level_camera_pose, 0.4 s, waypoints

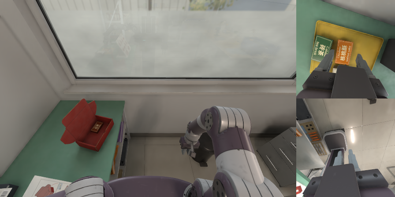R 231 732 291, -2 99 -12, 100 2 0, 20. L -772 807 -142, -25 97 -2, -9 0 100, 71. Base. Camera 871, 0 69 72, 100 0 0
R558683323498599488600502500020 L307702214475597498491500600071 B500500500

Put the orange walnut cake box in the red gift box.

L307711214475597498491500600071
